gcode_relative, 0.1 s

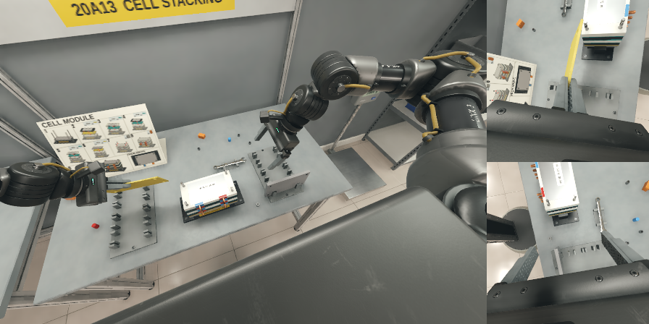R 446 -226 1140, 13 42 -90, 99 -2 14, 110. L 510 231 1101, 31 -48 -83, -91 10 -40, 3. Base. Camera 118 -25 1601, 55 -21 -81, -35 -94 0

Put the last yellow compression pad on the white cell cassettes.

T2 G91 G1 X-3.9 Y-9.6 Z3.5 A-0.7 B-4.2 C-1.1 S0.0
